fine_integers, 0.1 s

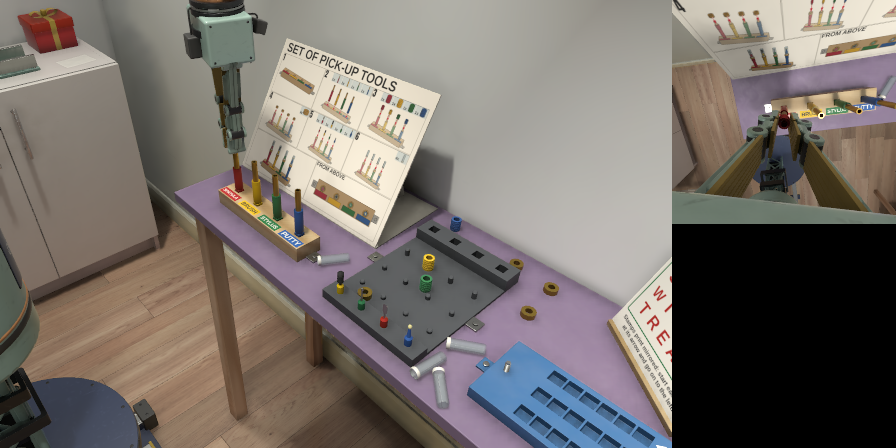R 559 -131 146, 0 0 -100, -26 -97 0, 18. Camera 74 -961 637, 54 59 -59, 74 -67 1
55873,-13095,14593,31134,-4121,54,1812

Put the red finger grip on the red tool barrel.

55885,-13092,14402,31128,-4124,83,0
